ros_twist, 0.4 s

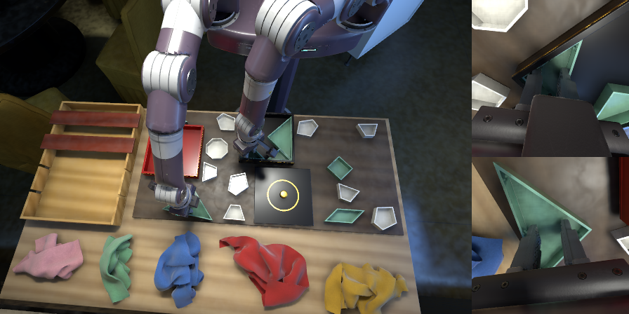R 552 -269 834, -1 0 -100, -99 15 1, 31. L 355 -82 838, 0 0 -100, -70 71 0, 25. Base. Camera 667 -79 1645, -34 -5 -94, -7 100 -3

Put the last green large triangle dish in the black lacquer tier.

right_twist: {linear: {x: -0.001, y: 0.001, z: -0.006}, angular: {x: -0.02, y: -0.01, z: 0.00}}
right_gripper: {position: 0.050}
left_twist: {linear: {x: -0.001, y: -0.001, z: -0.004}, angular: {x: 0.01, y: -0.01, z: 0.00}}
left_gripper: {position: 0.008}
cmd_vel: {linear: {x: 0.000, y: 0.000}, angular: {z: 0.000}}
